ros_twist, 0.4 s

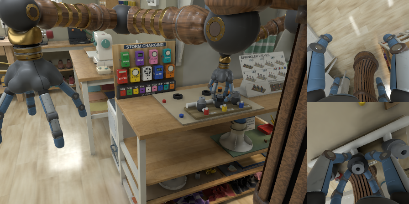R 476 -387 95, 0 0 -100, -100 -1 0, 63, tips 0 -41 179, 42 0 179, -1 42 179, -42 0 179. L 376 624 327, -1 0 -100, 100 -1 -1, 195, tips 0 110 179, 110 0 179, 0 -110 179, -110 0 179. Camera -231 768 639, 68 -60 -41, -66 -75 0

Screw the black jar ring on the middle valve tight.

right_twist: {linear: {x: -0.001, y: 0.001, z: -0.002}, angular: {x: 0.00, y: 0.01, z: -1.57}}
right_gripper: {position: 0.046}
right_thumb: {thumb_x: 0.000, thumb_y: 0.011, thumb_z: -0.004}
right_index: {index_x: -0.019, index_y: 0.001, index_z: -0.006}
right_middle: {middle_x: 0.000, middle_y: -0.020, middle_z: -0.009}
right_ring: {ring_x: 0.018, ring_y: -0.002, ring_z: -0.006}
left_twist: {linear: {x: 0.000, y: 0.000, z: 0.000}, angular: {x: 0.00, y: 0.00, z: 0.00}}
left_gripper: {position: 0.195}
left_thumb: {thumb_x: 0.000, thumb_y: 0.000, thumb_z: 0.000}
left_index: {index_x: 0.000, index_y: 0.000, index_z: 0.000}
left_middle: {middle_x: 0.000, middle_y: 0.000, middle_z: 0.000}
left_ring: {ring_x: 0.000, ring_y: 0.000, ring_z: 0.000}
